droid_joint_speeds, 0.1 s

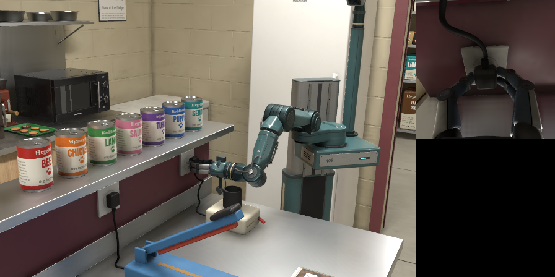R joints 72 -23 68 77 -93 88 55, 206 -586 1071, -70 -71 0, 71 -70 0, 31, tips 0 -23 123, 10 23 123, -10 23 123. Torso joints 760. Camera 1732 -928 1594, -93 24 -27, 24 97 2

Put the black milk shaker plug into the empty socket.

[0.00, 0.02, 0.05, -0.04, -0.02, -0.01, 0.01, 0.85, 0.000, 0.000, 0.000, 0.000, 0.000, 0.000, 0.000, 0.000, 0.000, 0.000]
